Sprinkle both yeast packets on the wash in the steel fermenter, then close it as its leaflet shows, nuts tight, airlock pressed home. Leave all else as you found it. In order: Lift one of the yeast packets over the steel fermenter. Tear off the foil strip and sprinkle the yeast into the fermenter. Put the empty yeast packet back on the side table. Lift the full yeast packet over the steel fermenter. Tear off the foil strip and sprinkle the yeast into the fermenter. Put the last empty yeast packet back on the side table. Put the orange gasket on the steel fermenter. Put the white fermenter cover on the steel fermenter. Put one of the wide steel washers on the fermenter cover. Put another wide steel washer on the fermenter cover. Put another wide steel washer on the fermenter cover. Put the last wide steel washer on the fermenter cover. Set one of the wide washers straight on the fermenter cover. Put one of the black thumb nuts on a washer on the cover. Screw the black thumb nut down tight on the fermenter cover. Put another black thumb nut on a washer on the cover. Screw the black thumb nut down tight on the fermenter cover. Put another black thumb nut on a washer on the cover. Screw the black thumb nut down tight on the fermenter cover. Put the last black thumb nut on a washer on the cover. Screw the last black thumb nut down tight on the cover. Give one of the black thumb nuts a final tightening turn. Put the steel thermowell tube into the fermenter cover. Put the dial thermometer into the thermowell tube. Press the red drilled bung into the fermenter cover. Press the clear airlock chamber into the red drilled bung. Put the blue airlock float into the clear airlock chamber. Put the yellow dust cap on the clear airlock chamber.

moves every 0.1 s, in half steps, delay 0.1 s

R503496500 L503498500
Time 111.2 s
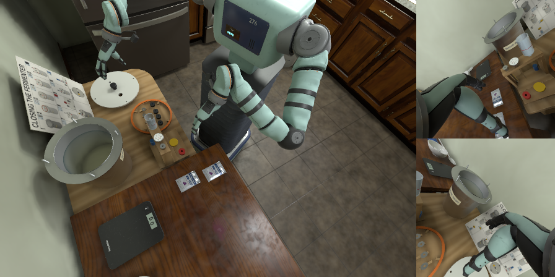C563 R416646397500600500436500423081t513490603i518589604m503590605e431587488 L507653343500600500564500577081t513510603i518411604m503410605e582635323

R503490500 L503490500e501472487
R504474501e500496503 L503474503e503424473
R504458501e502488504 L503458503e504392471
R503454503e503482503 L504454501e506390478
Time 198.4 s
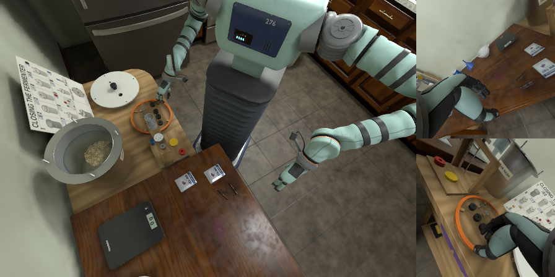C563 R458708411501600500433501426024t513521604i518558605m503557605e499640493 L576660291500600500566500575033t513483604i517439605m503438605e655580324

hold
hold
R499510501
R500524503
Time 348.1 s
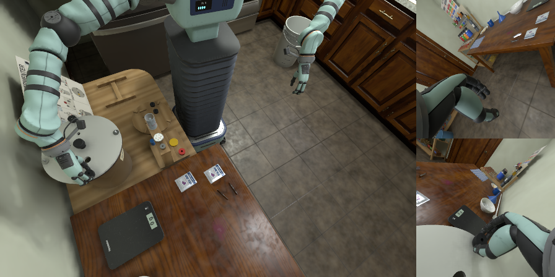C563 R415655292505600502542500409020t513522605i518555605m503553605e402593382 L612660399500600500487500599033t513483604i517439605m503438605e640580479

Rt502511497i499492497m500498499
Rt500504499i500497499m500499500
Rt500499500i500501500m500501500
Rt500499500i500501500m500501500
Rt500498500i500502500m500502500
Rt500498500i500502500m500503500
Rt500495500i500506500m500506500
Rt500492500i500509500m500510500
Rt500494500m500509500
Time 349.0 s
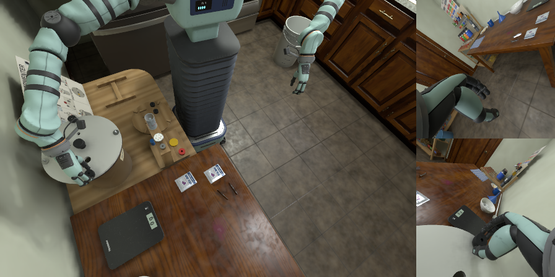C563 R415655292505600502542499409030t513517605i518560606m503559605e401593382 L612660399500600500487500599033t513483604i517439605m503438605e640580479

hold
hold
hold
R500496500
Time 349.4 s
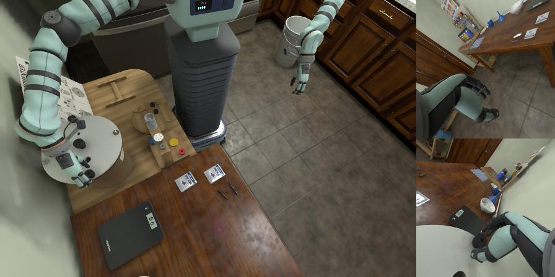C563 R415655292505600502542499409042t513512605i518566605m503566605e402593382 L612660399500600500487500599033t513483604i517439605m503438605e640580479

R505498491
R512500484
R519498488
R528496496
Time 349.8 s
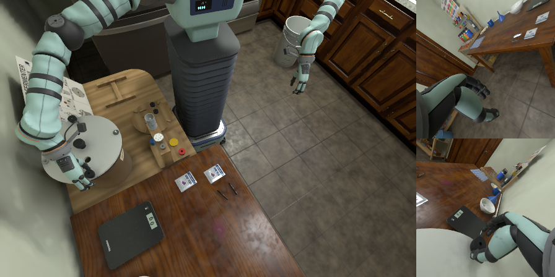C563 R417655290505600502541500409044t512510605i518567605m503566605e404595380 L612660399500600500487500599033t513483604i517439605m503438605e640580479

R529496491t501504500
R525496482t502507500
R513496474t501509499
R500498470t499511499
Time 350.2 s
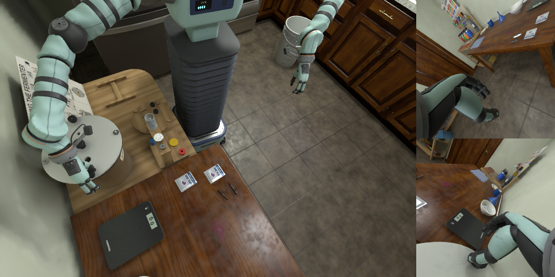C563 R422655287505600502542500409048t515506605i518567605m503566605e407596378 L612660399500600500487500599033t513483604i517439605m503438605e640580479

R485498475t496510499
R472498486t494506499
R467498500t494502500
R470496513t495498500
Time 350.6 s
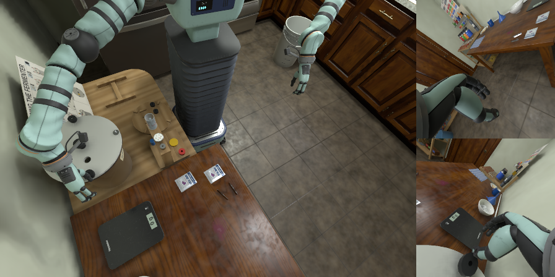C563 R419655282505600502541500409035t514518603i518567605m503566605e415598372 L612660399500600500487500599033t513483604i517439605m503438605e640580479

R476496524t496495501
R489498530t498493501
R504496531t500493501
R517496529t502493501
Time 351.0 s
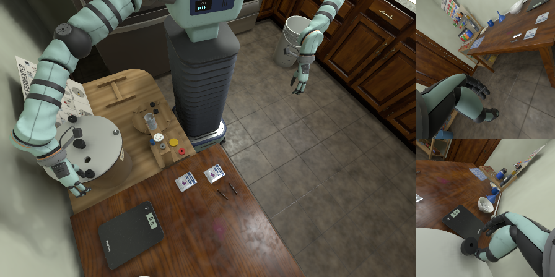C563 R414655286505600502541499409036t508517604i518567605m503566605e410598376 L612660399500600500487500599033t513483604i517439605m503438605e640580480

R528496520t505493501
R533496508t507496500
R532496494t509500500
R527496482t508503500
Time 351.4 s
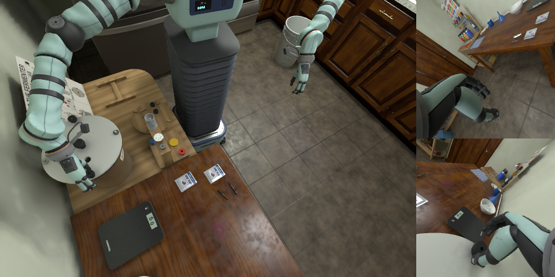C563 R420655289505600502542500409050t510504604i518567605m503566605e405596379 L612660399500600500487500599033t513483604i517439605m503438605e640580479

R514496472t506507500
R500496470t503510500
R486496477t499511500
R474496484t495510500
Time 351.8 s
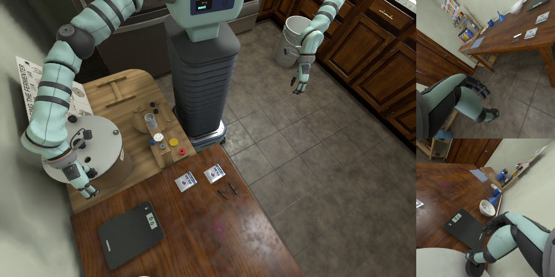C563 R422655284505600502541500409045t521509604i518567605m503566605e411598375 L612660399500600500487500599033t513483604i517439605m503438605e640580479

R467498498t493506500
R468500512t491501500
R473500524t491497501
R483500531t492492501
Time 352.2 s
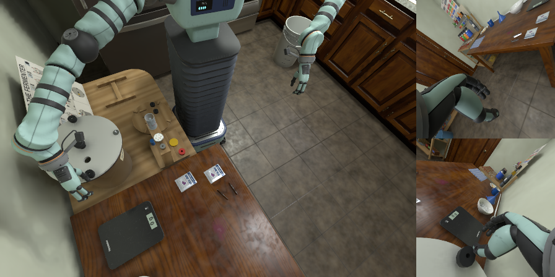C563 R416655283505600502541500409031t515523603i518567605m503566605e415599373 L612660399500600500487500599033t513483604i517439605m503438605e640580480

R499500534t495488501e459482528
R514498532t499487501e464480525
R527496521t503488501
R536496508t506491501
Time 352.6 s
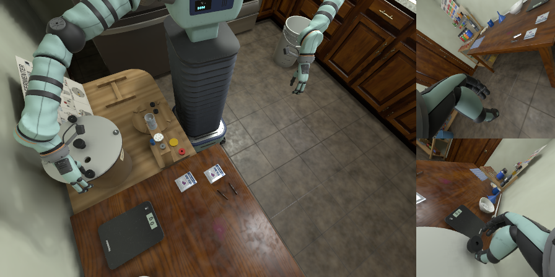C563 R417656289505600502542500409043t505510604i518567605m503566605e405595380 L612660399500600500487500599033t513483604i517439605m503438605e640580479

R532496494t508496501
R525496482t509501501
R513496474t507506501
R503496470t505510500
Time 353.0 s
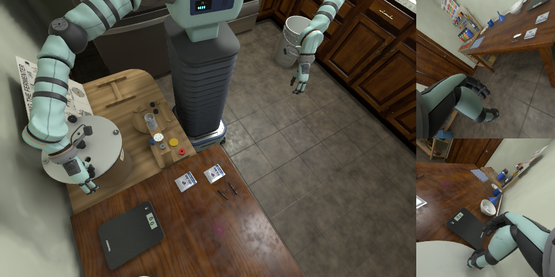C563 R421655287505600502542500409054t514500604i518567605m503566605e407596378 L612660399500600500487500599033t513483604i517439605m503438605e640580479

R487496475t500513500
R475498483t495513500
R466498496t491511500
R464500510t488505500
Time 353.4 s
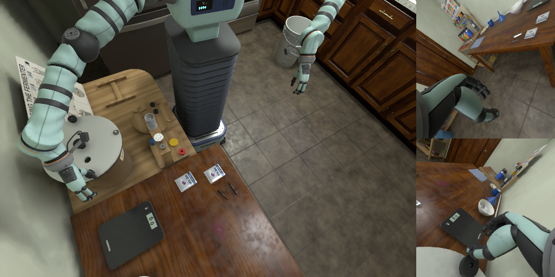C563 R420655282505600502541500409039t523515604i518567605m503566605e415598372 L613660399500600500487500599033t513483604i517439605m503438605e640580479

R471498523t489499500
R482498532t491494500
R498498536t494489501
R514498532t498487501
